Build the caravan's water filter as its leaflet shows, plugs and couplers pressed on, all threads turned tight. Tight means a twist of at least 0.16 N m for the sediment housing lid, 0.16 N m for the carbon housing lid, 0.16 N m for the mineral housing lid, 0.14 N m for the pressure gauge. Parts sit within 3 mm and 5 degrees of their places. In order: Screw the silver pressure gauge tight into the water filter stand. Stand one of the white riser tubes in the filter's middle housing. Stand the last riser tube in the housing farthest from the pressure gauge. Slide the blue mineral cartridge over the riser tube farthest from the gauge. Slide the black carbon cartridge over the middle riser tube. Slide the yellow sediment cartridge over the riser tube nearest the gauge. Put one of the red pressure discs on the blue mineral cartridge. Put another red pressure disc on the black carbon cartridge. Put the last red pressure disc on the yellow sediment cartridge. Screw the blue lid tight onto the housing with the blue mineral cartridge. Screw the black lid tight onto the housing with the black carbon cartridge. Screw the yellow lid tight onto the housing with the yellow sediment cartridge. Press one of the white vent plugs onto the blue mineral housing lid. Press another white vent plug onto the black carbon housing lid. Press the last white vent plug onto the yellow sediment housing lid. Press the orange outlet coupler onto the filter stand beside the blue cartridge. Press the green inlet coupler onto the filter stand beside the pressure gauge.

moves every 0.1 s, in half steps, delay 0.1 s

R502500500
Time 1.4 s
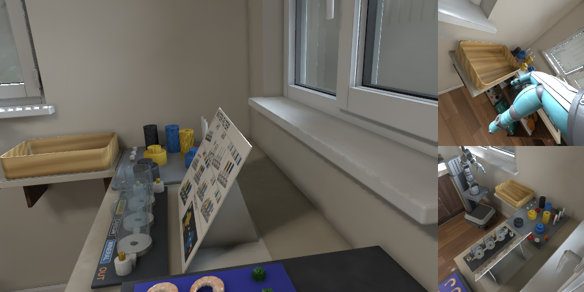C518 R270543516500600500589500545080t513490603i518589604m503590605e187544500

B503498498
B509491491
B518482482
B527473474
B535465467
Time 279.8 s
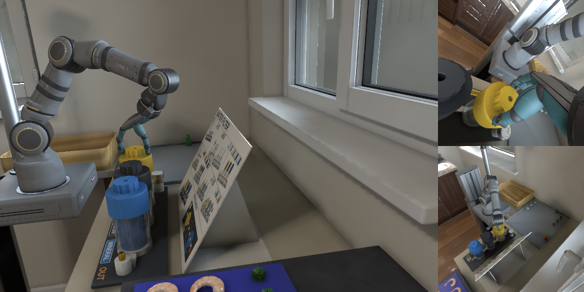C518 R438569466500600502404500530067t513499604i518579606m503579606e394502489

R502488500500408500500
R502492502500382500500
R502496502500368500500
R502498502500364500500
R502498502500364500500
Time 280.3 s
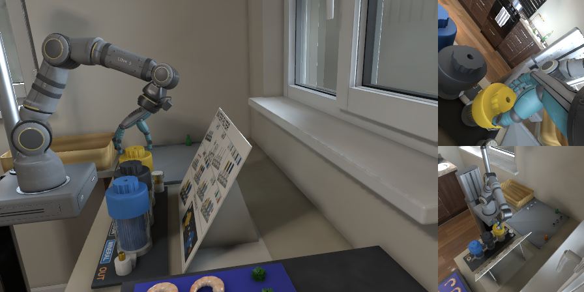C518 R438567466499600502411500455067t513499604i518579606m503579606e385498491

R502498502500364500500
R500498502500364500500
R500500502500364498500
R500500502500364498500
R500500502500364498500
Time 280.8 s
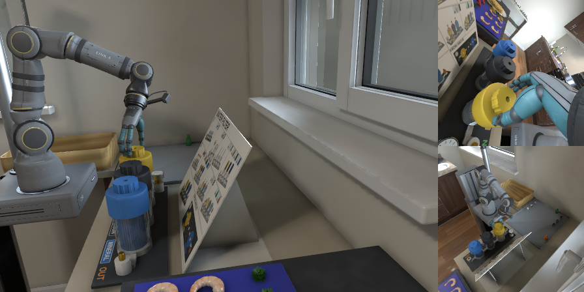C518 R438567466498600501494501400067t513499604i518579606m503579606e363492480

R498498500500364498500
R498498500500364498500e390532403
R498498500500364500500
R500500500500364500500e421564385
R500500498500364500500
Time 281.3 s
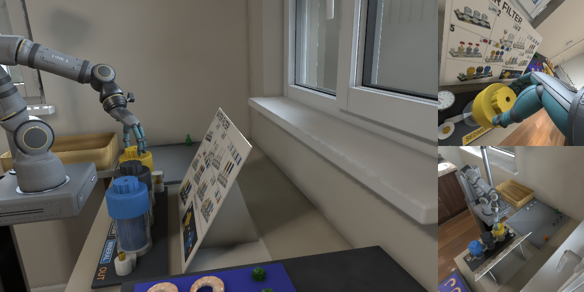C518 R438567467499600499583501445067t513499604i518579606m503579606e340499459

R500498498500364498500e472610348
R500498496500364498500
R500500496500364500500e542644350
R500504498500362502500
R500504498500362502500e589584426
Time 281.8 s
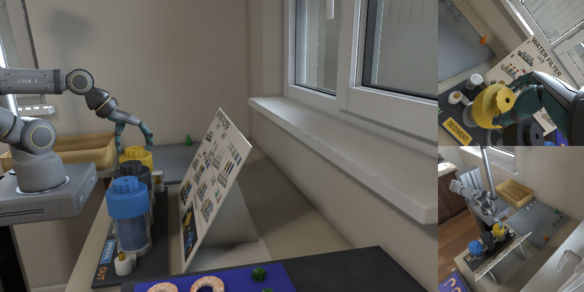C518 R437566466500600499594500533067t513499604i518579606m503579606e339520433

R502502498500362500500e597534464
R502500498500362498500e605504487
R502498500502362498500e619508494
R502498500500362500500e624498508
R504498498500362500500e623486524
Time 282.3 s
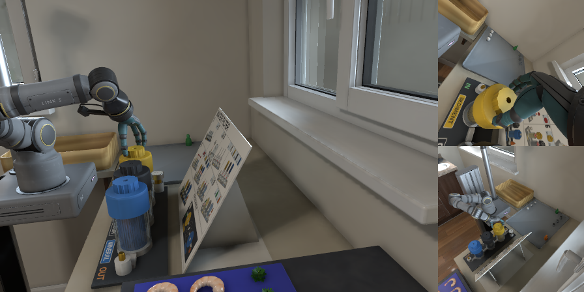C518 R437567466500600501508499600067t513499604i518579606m503579606e366532422

R504500498498364500500e616470542
R502498500500364500500e603468551
R502500500498364500500e586456562
R502502500498374500500e566446568
R502508500498392498500e544448563
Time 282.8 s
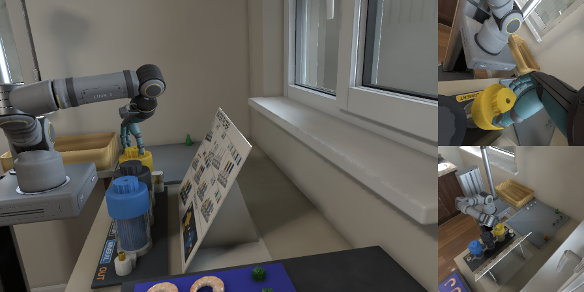C518 R438567466500600501418499557067t513499604i518579606m503579606e388524433

R500508500500428500500e523466542
R500506500500462500500e509484521
R500502498
hold
hold
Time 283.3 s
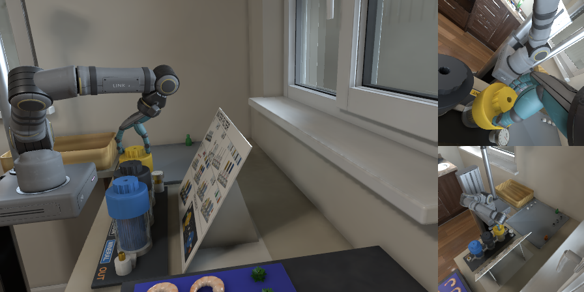C518 R438568466499600500402499518067t513499604i518579606m503579606e391520439

Rt500502500
Rt500507500i500494500m501494500
Rt500512500i500489500m501489500
Rt500512500i500489500m500489500
Rt500509500i500490500
Rt500504500i499500500m500501499
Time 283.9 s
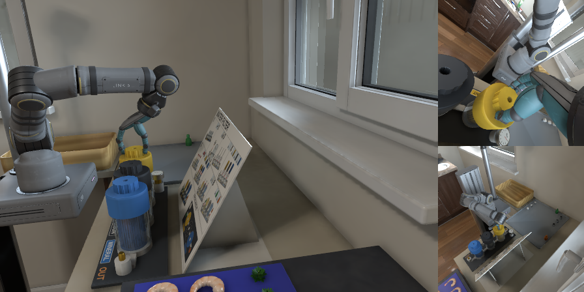C518 R438568466500600500402499519048t513508605i518569606m503569606e391520439

Rt501515498i499494499m500498498
Rt502525495i499487498m500494498
R500500500500502500500t502526495i500485498m500492499
R500500502500526500500t502528494i499481497m500489499
R498500502500558500500
R498500502500594500500
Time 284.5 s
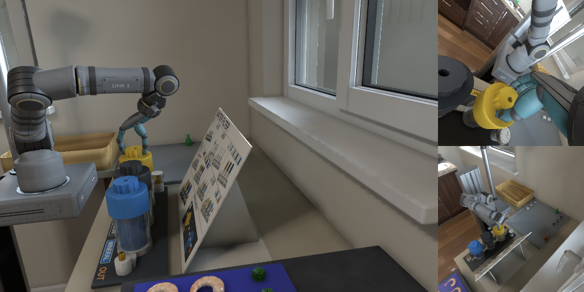C518 R438568466500600500405500532046t513510605i518569605m503569605e389519438

R498500502500618500500
R500500502500632500500e412462490
R500500502500638500500
R500500502500638500500t501529493m501490498
R500500502500638500500
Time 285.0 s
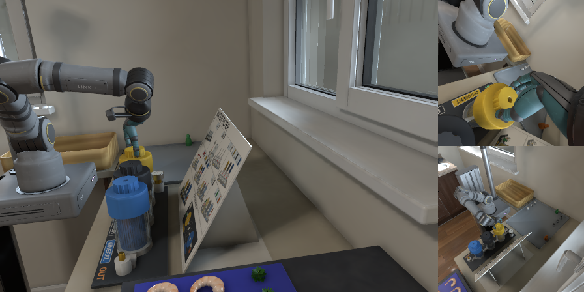C518 R437568466500600500473500596046t513510605i518568605m503569605e370511437

R502498502502638500500e388438565
R502498502502638500500
R502500502500638500500
R502500502500638502500
R504500500500638502500
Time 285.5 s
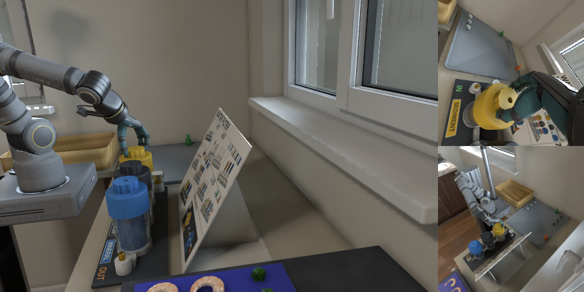C518 R437568467500600500570500571046t512510605i518568605m503569605e347499455

R504500500500638500500
R502500498500632500500
R502500498500626500500
R502500498500622500500
R502500498500624500500
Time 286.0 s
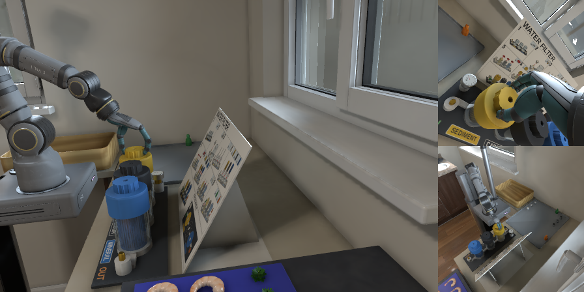C518 R438569467499600501598501480046t512511605i518569605m503569605e340495482

R502500498498628500500
R502500498498632502500
R502500498498636502500
R500500496498638502500
R500500496498640500500
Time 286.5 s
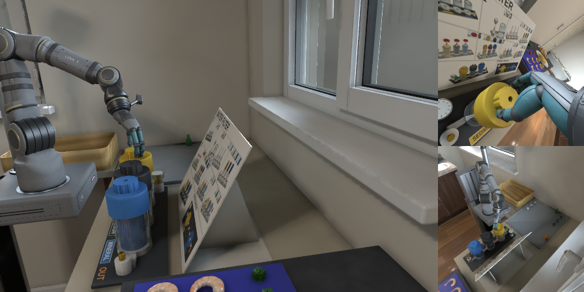C518 R438569466499600501536501407046t512511604i518569605m503570605e354493494

R500500498498640500500
R500500498500640500500e631512390
R500500498500640502500
R498500498500640502500
R498500498500638504500
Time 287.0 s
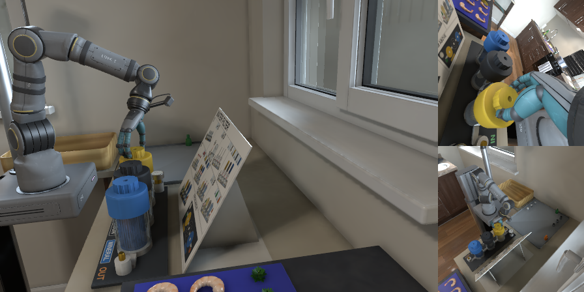C518 R438569466501600501445501417046t513511605i518569605m503570605e376494477

R498500500500628504500
R498500500500602504500e541520491
R498500500498576502500e524508526
R498500502498560502500e516500555
R498500502500554500500e516502569
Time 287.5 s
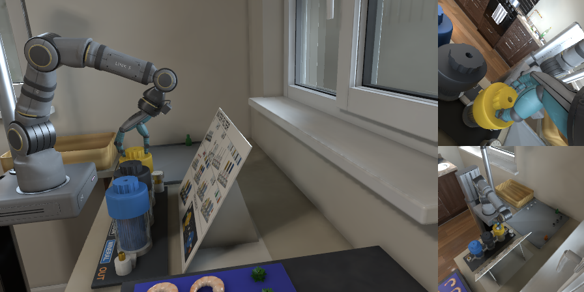C518 R438569466499600500401499487046t514510604i518568605m503568605e389500474

R500500502500554500500e519506575
R500500502500556500500e523512578
R500500502500558500500e529520578
R500500502500554500500e529524574
R502498502498536498500
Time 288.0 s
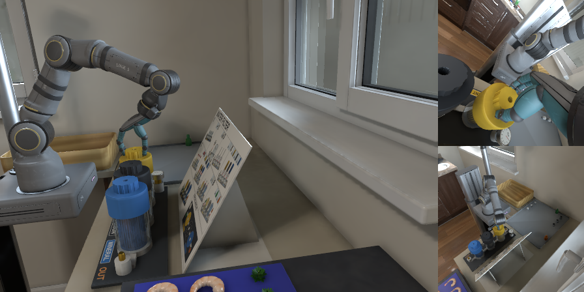C518 R438569466499600501405499530046t513510604i518568605m503568605e395503489

Rt500529493i499483497
R502498502500504500500
hold
hold
Rt500521496i500488498m501494499
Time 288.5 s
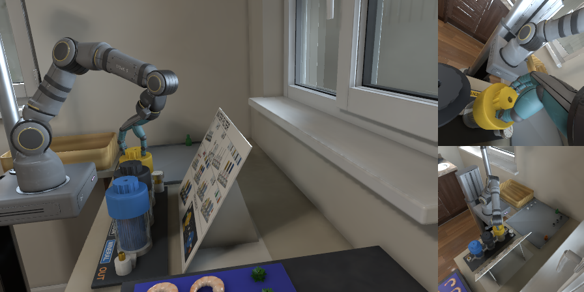C518 R438569466499600500407499538049t513507604i518569605m503569605e396504492

Rt500506500i500497500m500498500
Rt500499500i500501500m500501500
Rt500499500i499501500m500501500
R502498500t500499500i499502500m500502500
Rt500498500i500502500m500502500
Rt500494500i500506500m500506500
Rt499491500i500510500m500509500
Rt499494500i500507500m500506500
Ri500502500m500503500
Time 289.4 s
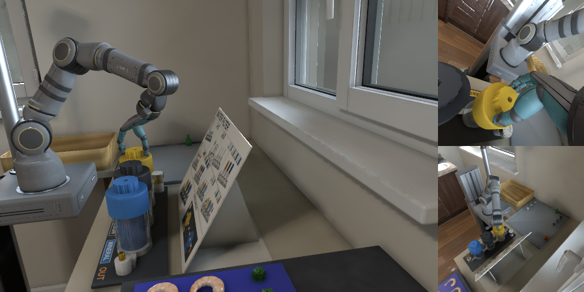C518 R438569466500600500407499537066t513499604i518579605m503578605e396504492

R500498500500492500500t500501500
R500492500500466500500t500501500
R502488500500432500500
R502488500500398498500
R502492500500376498500
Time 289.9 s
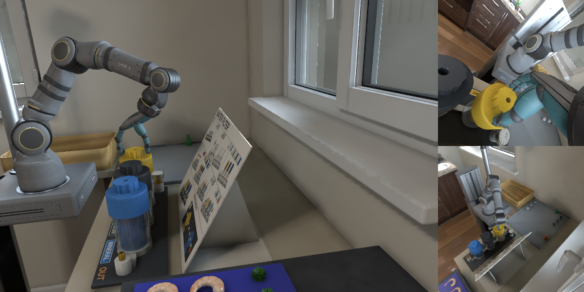C518 R438568466500600500400500504066t512500604i518579605m503578605e393502494

R502496500500366500500
R502498500500362500500
R502500500500362500500
R502500500500362500500
R502500500498362500500
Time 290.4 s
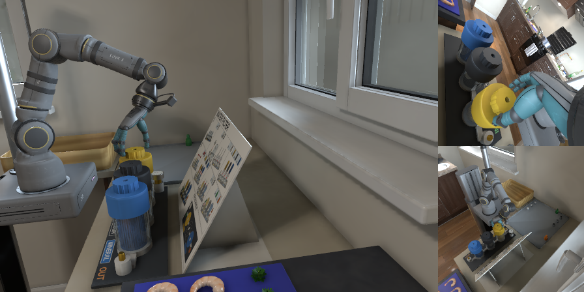C518 R438567466500600501446501416066t512500604i518579605m503578605e376494490

R502498500498362498500
R502498500500364498500
R500498500500364500500e391514383
R500500500500364500500
R500500500500362500500
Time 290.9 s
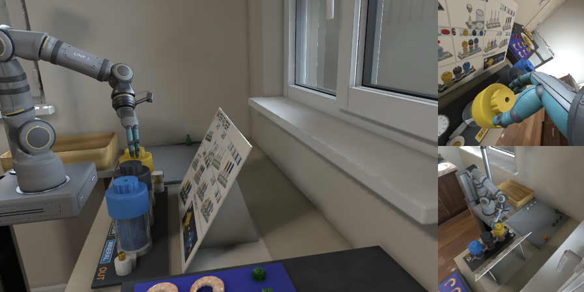C518 R438567466499600500546501411066t512500604i518579605m503578605e353494467

R500500500500362500500e408566376
R500498500500362498500
R500500500500362498500e451608361
R500498498500362498500
R500500498500362500500e519648361
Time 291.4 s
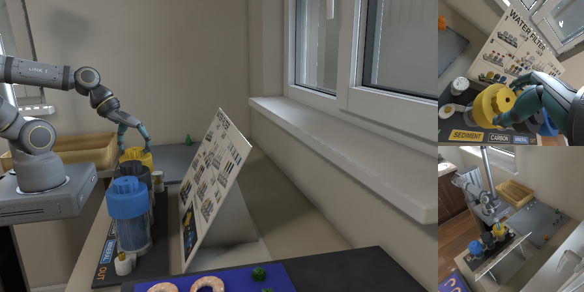C518 R438567467500600500600500496066t512500604i518579605m503578605e338513439

R500502498500362500500e547634389
R500504498500360502500e565584430
R500502500500360500500e579536463
R502500500500360498500e593508482
R502498500500362498500e607498491
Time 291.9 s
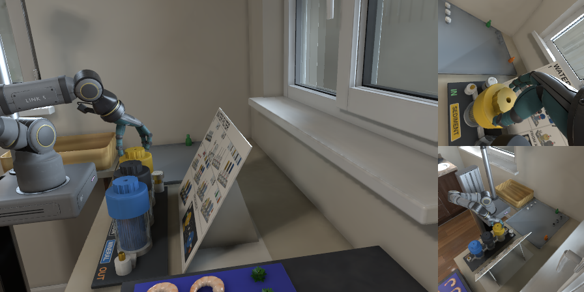C518 R437568466499600500553500585066t512500604i518578606m503578605e352531423

R502498498500362498500e620502498
R502498498500362500500e623496512
R502500498500360500500e622484528
R502500498500360500500e615470546
R502498500500362498500e599466552
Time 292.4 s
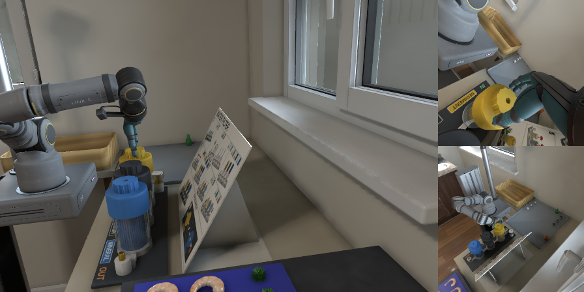C518 R437568466500600501452499588066t512500604i518578606m503578605e378529426

R502500500500366498500e582458561
R502506500498378498500e560450564
R502510500498400500500e538448561
R502510500498438500500e519464541
R502504498500470500500e507482520
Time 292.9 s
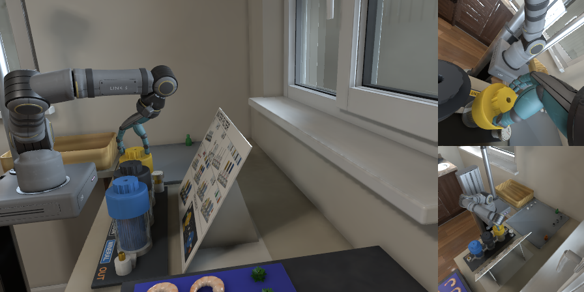C518 R438569466500600500403500522066t512500604i518578606m503578605e390520438

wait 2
R500500500
Rt500504500i500497500m500497500
Rt500509500i500492500m500491500
Rt500512500i500489500m500488500
Rt500512500i500489500m500489500
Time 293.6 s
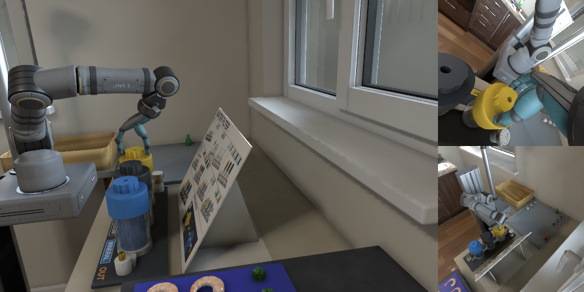C518 R438569466500600501402500519055t513505604i518573606m503573605e390519439

Rt500503500i500499500m500501500
Rt501513499i500495500m500499499
Rt502524496i499488498m500495498
Rt502527495i499485498m500492498
R498500502500508500500t501529494i499482497m500489498
R498500502500534500500
R498500502500568500500
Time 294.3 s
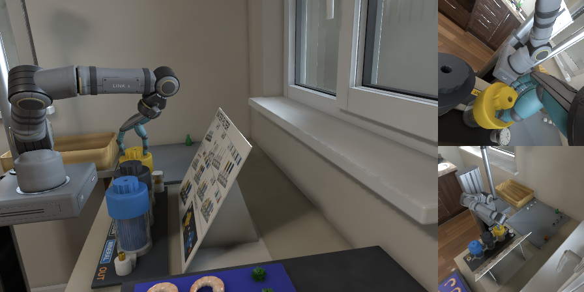C518 R438569466500600500402500521046t513510605i518568605m503568605e390519439

R498500502500602500500
R498500502500624500500e429470487
R500500502500636502500
R500500502500638502500
R500498502500638500500
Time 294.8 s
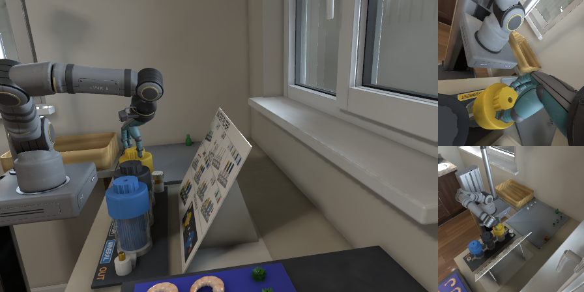C518 R438569466500600500449500586046t512509605i518568605m503568605e374513437

R502498504500638500500e386438551
R502498504502638500500
R504500502502638500500
R504500502500638500500
R504500500500638500500
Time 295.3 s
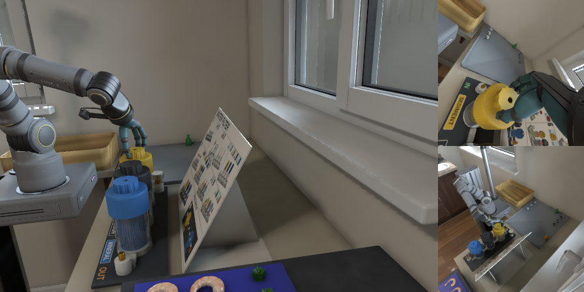C518 R437569466500600500550500587046t511509605i518567605m503568605e351500452

R502500500500638500500t504530493
R502500498500636500500
R502500498500632500500
R502500498500626500500
R502500500500622500500
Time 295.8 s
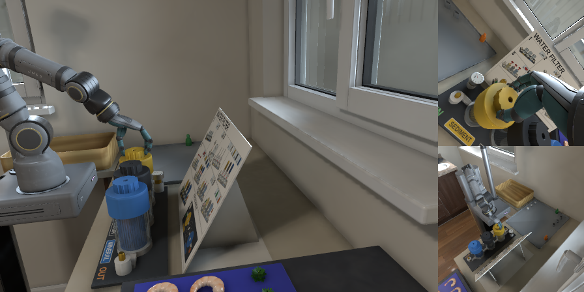C518 R438569467499600500600501501046t512510604i518569605m503569605e340495478

R504500498498624500500
R502500498498628502500
R502500498498634502500
R502500496498636500500
R502500496498638500500t502527494i499481497m501488498
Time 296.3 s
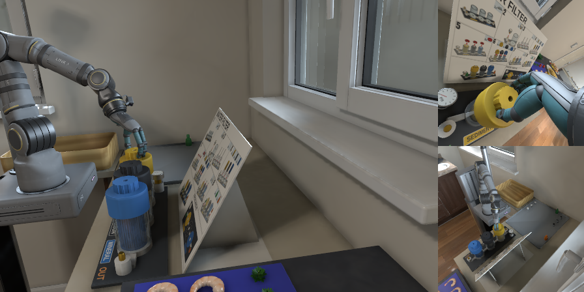C518 R438570467499600501558501419046t513511604i518569605m503570605e351494496

R502500498498640500500
R502498498498640500500
R500498496498640502500e630518380
R500498496500638502500
R498500498500640502500
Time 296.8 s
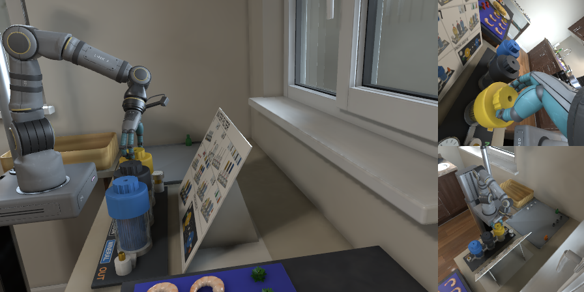C518 R438570466501600501458501409046t513511604i518569605m503569605e377495475

R498500498500638502500
R498500498498622504500e556528476
R498500500500594504500e536516508
R498500502500570502500e521504541
R498500502500558502500e516500563
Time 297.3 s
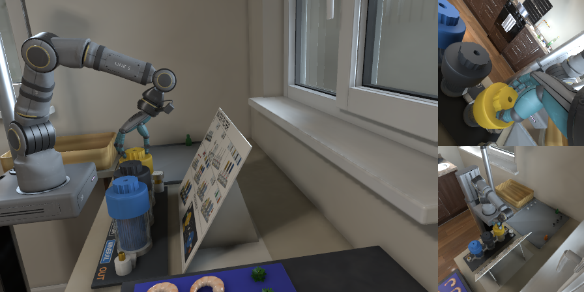C518 R438570466500600500403500476046t510510604i519568605m504569605e389500472

R498500502500554500500e517502571
R500500504500556500500t506530493i498484497m500490498e521508576
R500500504498560500500e525514578
R500498506498562500500t513530494e531524582
R501496508498552500500t518530494e526524568
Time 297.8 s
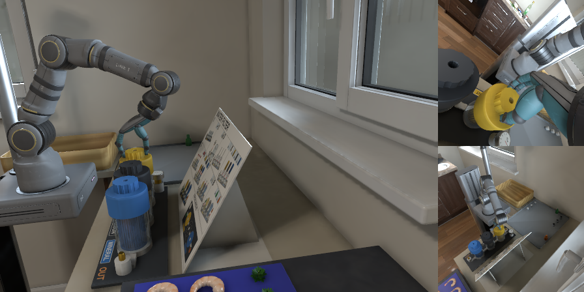C518 R438570465499600501402499519044t501510603i521565605m505569605e394502487

R503496508500534498500t522530494m498489498e515516543
hold
Rt521530493i495484497
hold
Rt522530493m499491498
